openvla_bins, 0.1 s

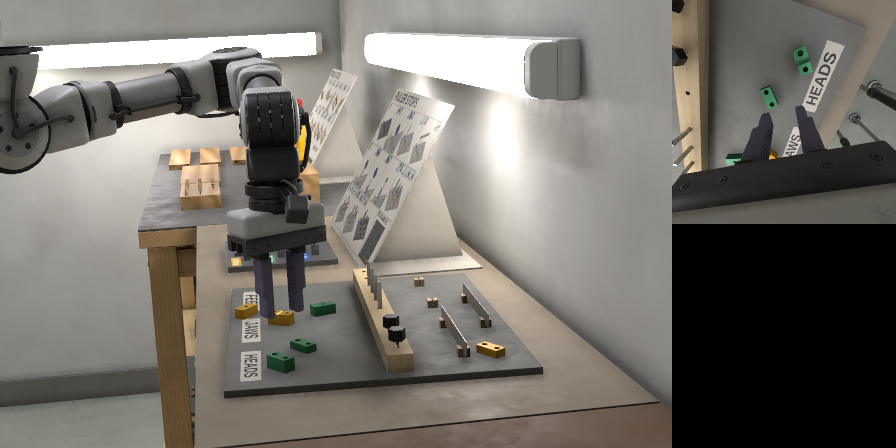R -66 98 1170, 5 98 21, -83 16 -54, 30. Base. Camera 404, -5 -98 -21

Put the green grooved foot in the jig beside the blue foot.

128 134 117 127 120 126 69 128 128 128
